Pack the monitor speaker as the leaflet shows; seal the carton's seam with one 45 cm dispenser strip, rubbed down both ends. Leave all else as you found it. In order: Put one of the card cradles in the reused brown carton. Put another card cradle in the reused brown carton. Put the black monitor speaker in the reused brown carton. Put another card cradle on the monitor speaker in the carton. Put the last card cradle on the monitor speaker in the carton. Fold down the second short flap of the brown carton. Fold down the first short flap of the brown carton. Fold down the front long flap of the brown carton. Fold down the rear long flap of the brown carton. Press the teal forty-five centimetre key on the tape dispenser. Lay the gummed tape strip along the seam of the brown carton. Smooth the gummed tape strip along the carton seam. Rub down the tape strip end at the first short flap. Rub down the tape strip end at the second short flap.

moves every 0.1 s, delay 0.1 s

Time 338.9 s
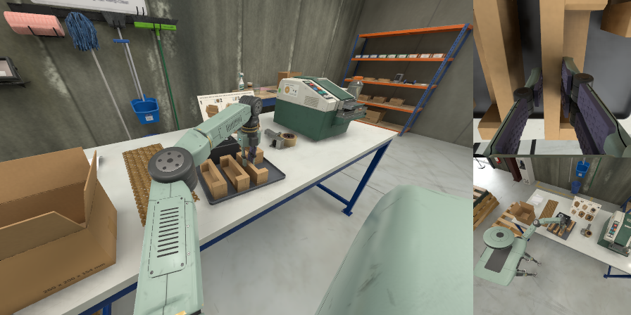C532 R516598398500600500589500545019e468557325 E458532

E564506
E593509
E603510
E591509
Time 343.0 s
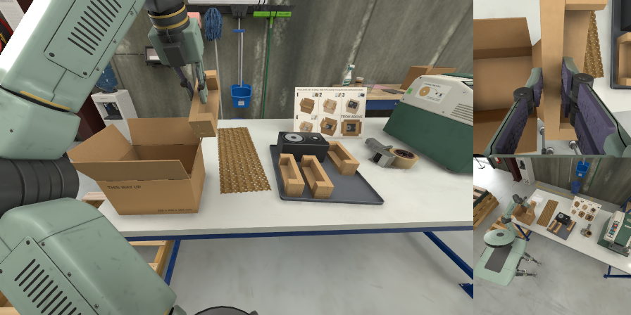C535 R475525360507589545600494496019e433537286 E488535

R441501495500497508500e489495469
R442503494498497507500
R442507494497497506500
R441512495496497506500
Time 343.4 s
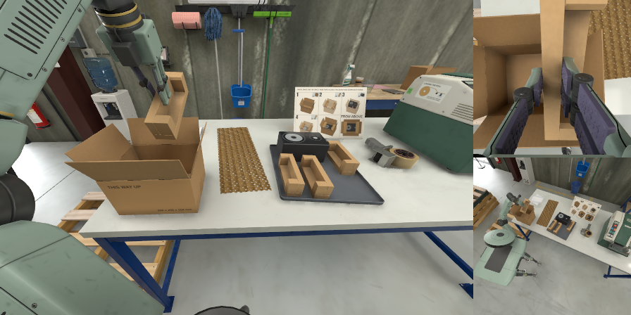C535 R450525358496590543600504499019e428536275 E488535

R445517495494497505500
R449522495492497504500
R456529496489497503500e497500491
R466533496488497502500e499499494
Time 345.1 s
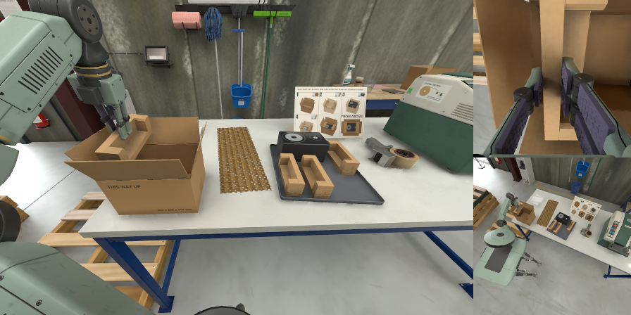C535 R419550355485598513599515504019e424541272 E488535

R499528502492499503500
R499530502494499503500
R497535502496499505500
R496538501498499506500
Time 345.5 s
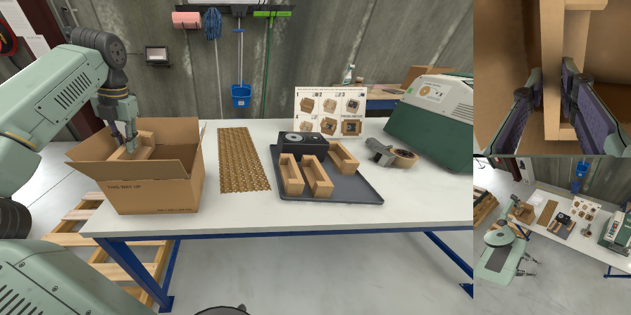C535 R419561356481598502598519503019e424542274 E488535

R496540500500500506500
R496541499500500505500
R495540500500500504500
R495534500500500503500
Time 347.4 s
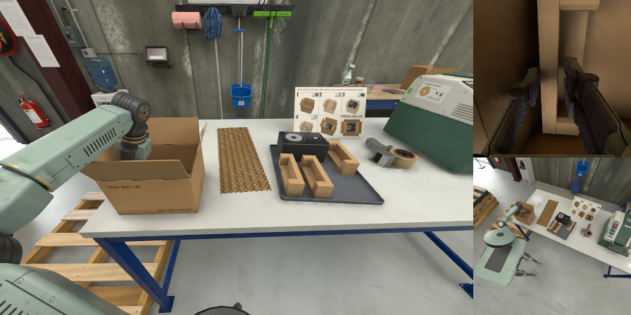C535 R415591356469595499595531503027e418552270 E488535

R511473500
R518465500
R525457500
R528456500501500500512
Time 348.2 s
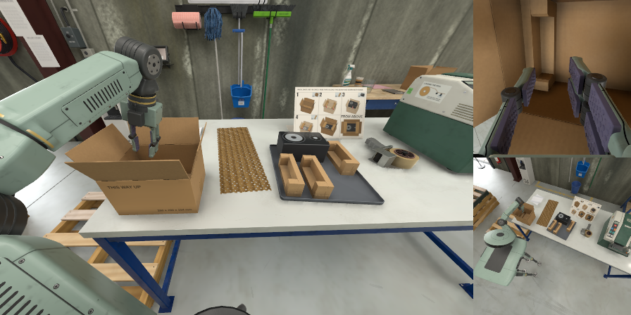C535 R434562357471596505596528503039e426538274 E488535

R547471505511505493500
R548474505510504492500
R549476506509503492500e507496509
R550478506508503492500
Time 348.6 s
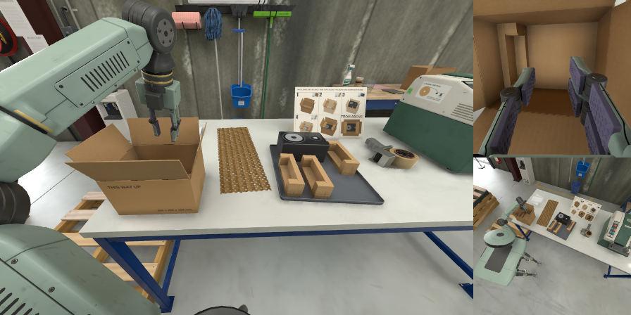C535 R453550359481596521598519501039e429534274 E488535

R551481505506503491500
R553483505505503490500
R553486505504503490500
R554489505503503490500
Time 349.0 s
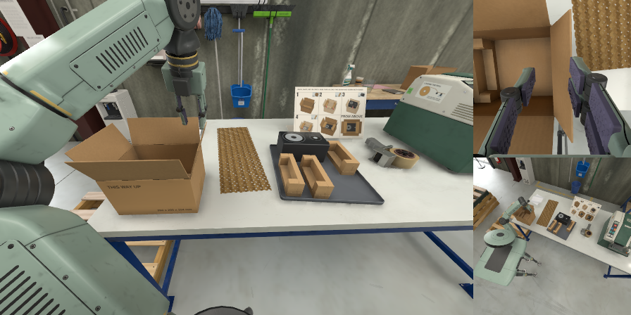C535 R472543361492595529600508499039e433531280 E488535

R555491505501502491500e516497523
R555494505499502492500e518504533
R554498505498502493500e520505534
R556502505497501493500e523501530
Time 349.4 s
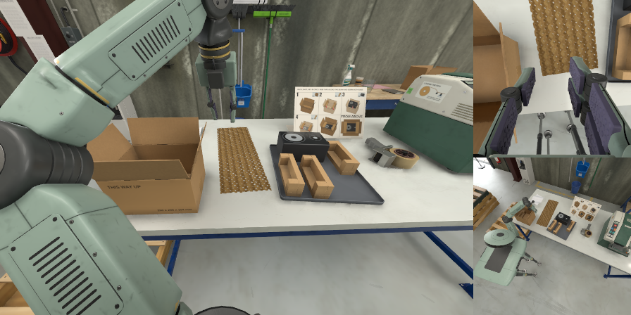C535 R497539363506595530600495495039e439530289 E488535

R555504505496501495500e527497527
R555506504495501497500e531504534
R554511504494501499500e534506535
R554515505494500500500
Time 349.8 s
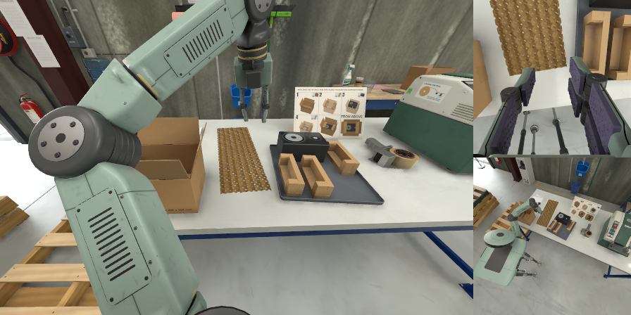C535 R517540365512596525599489494039e450531302 E488535

R553517505494500501500
R551519504494501502500
R549522504494501503500
R548524504494500504500
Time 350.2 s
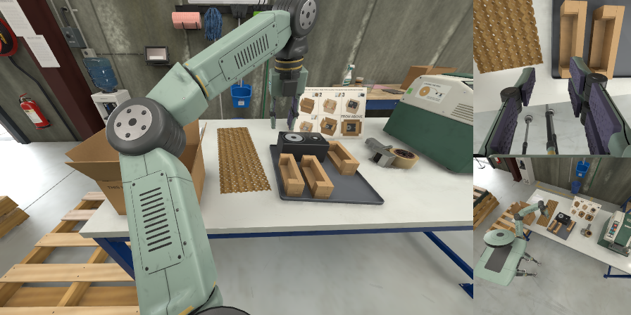C535 R538547367510598516599491495039e467531313 E488535

R548527503493500506500
R546530504493500507500
R543532504494501506500
R543533504495501505500
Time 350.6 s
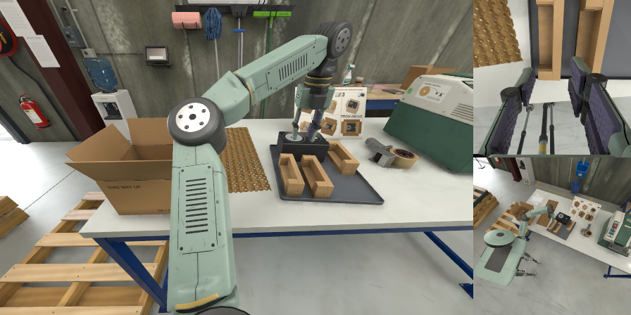C535 R558558368502600506600498495039e486533321 E488535

R542535503497501503500
R540537503498501500500
R536537503
R531533504501500497500
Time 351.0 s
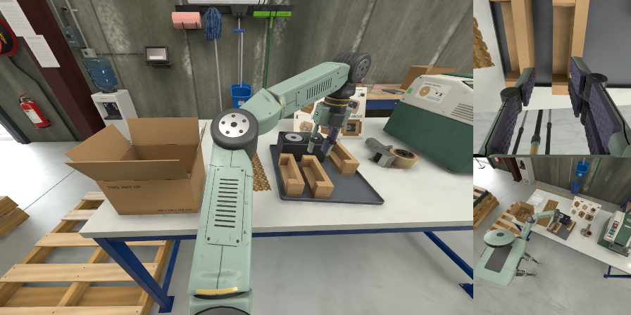C535 R577574370497600499600503494039e503540326 E488535

R523524503
R515515501501501498500
R507507500
R502503500500500499500
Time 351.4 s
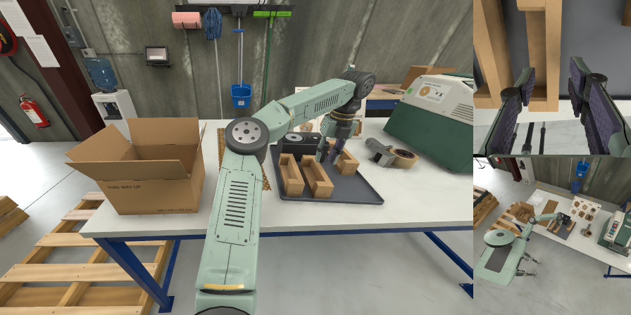C535 R585583371499600500600501493039e509545328 E488535

hold
hold
R500504500
R500510500
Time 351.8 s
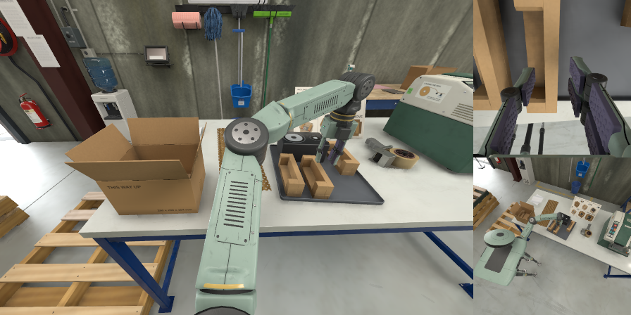C535 R586584371500600500600500493039e509546329 E488535

R500517501
R499521501
R500522500
R500520500
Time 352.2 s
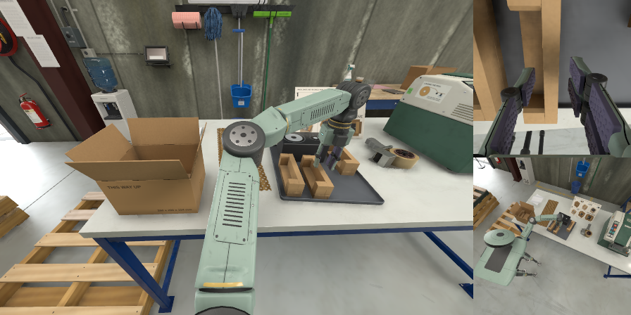C535 R586590371500600500600500493039e507548330 E488535

R500515500
R500512500
hold
R500503500
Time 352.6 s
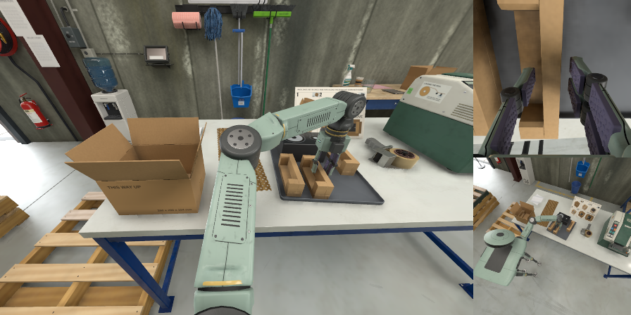C535 R586597371500600500600500493039e506551331 E488535

hold
R500500500500500500470
hold
hold
hold
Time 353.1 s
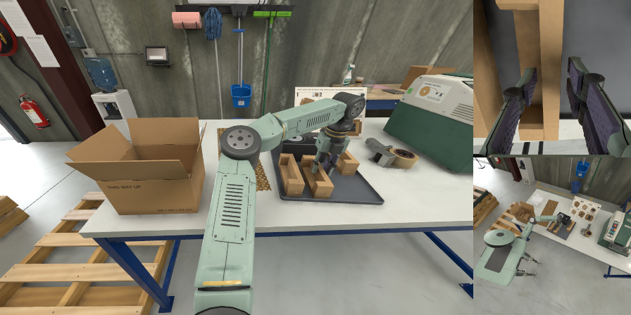C535 R586597371500600500600500493032e506551331 E488535

hold
hold
hold
hold
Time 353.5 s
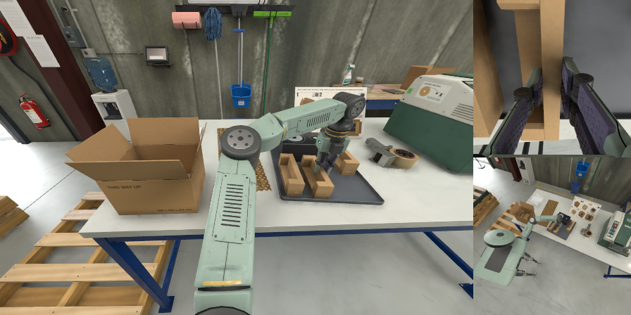C535 R586597371500600500600500493019e506551331 E488535

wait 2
R500493500
R500486500
R499475500
R497466499
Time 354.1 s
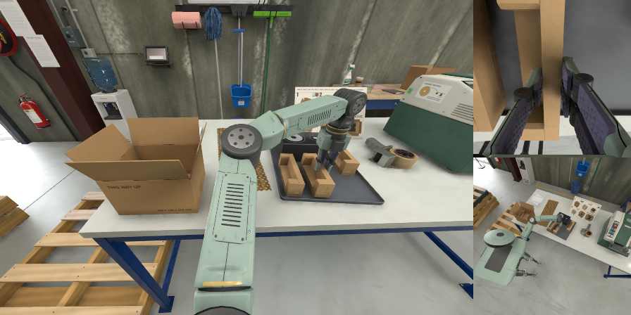C535 R586595371500600500600500494019e506550331 E488535

R490459499
R482455498501499499500
R474455497502499499500
R469455496502499498500e477482492
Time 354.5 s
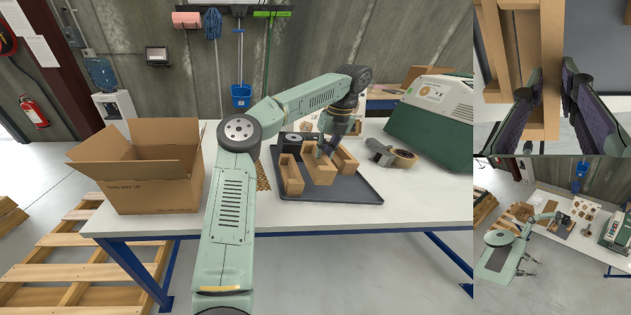C535 R581577370501600501600499494019e505543328 E488535

R466456496502499498500
R463458496502499497500
R462460496504499495500
R460461496506499493500
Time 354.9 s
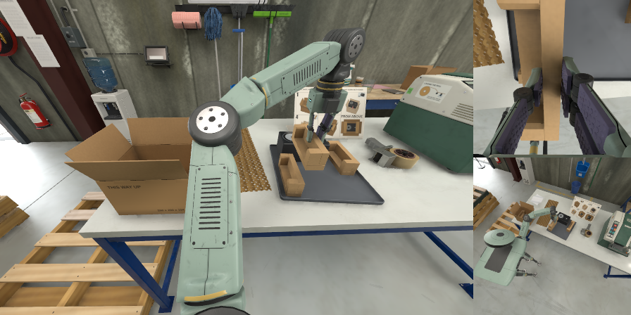C535 R566559368505600505600495495019e494535324 E488535

R457463496506499492500
R456465495506499491500e456502489
R455468495506499492500e458507490
R453471496506499493500e460505487
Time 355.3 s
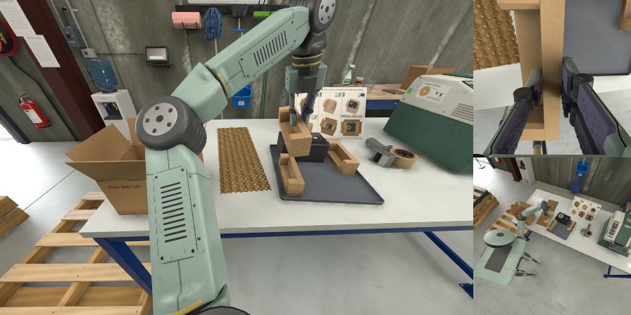C535 R551545367516598514599485496019e475532317 E488535

R451473495506499494500
R450475494506499494500
R449478495506499495500
R449480495506499496500
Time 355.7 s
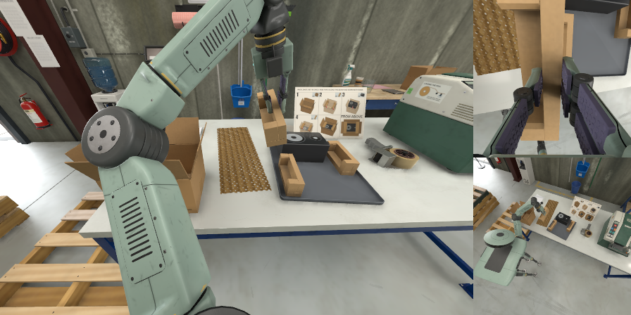C535 R529533364526593524597474495019e458533310 E488535

R447483495505498498500e468502474
R444486494504498499500
R444489494503498501500
R444492494503498502500
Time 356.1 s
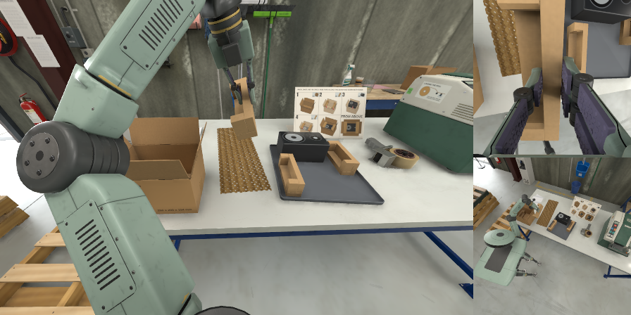C535 R509527362528591531596472495019e445535300 E488535

R444496494502498502500
R444500493501498502500
R445505494500498503500
R444509494499498504500e481505475
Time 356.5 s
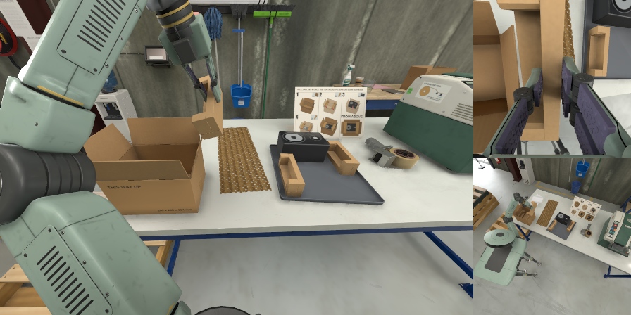C535 R484525359525590535597474497019e435538291 E488535

R448516494497498504500e483501471
R452523494495498504500e485503474
R462531495492499504500e489503480
R471535497489500504500e493501486
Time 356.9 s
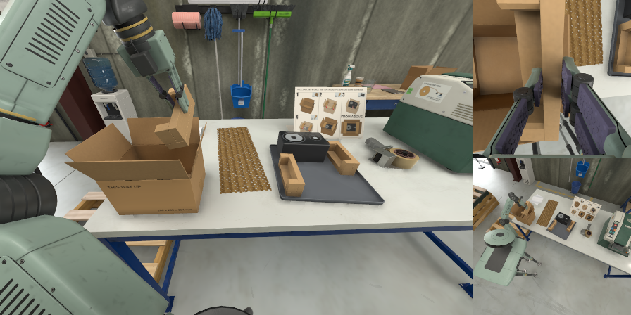C535 R463532357520593531598479501019e428540280 E488535

R482529497490500504500
R490518498493500503500
R496509499
hold
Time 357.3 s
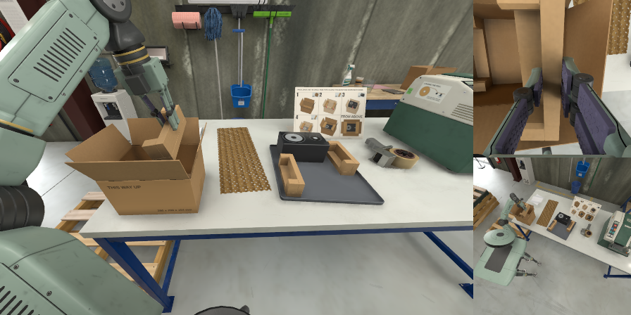C535 R456543356516597520599483502019e426541277 E488535

hold
hold
R500505501498500500500
R500512502496501499500
R501522503493501499500
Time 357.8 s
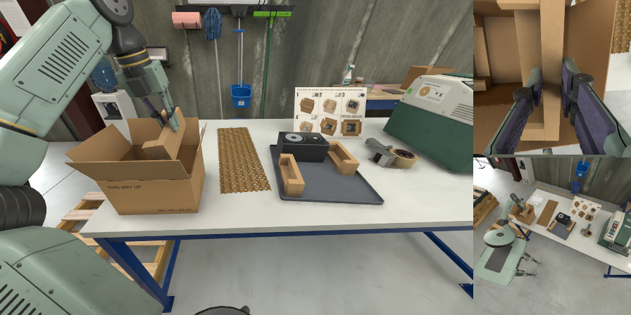C535 R456545356515597517599484503019e426541277 E488535

R501528504491501499500
R502530504490501499500
R502529503491501498500e500508508
R502529502495501497500e496506496
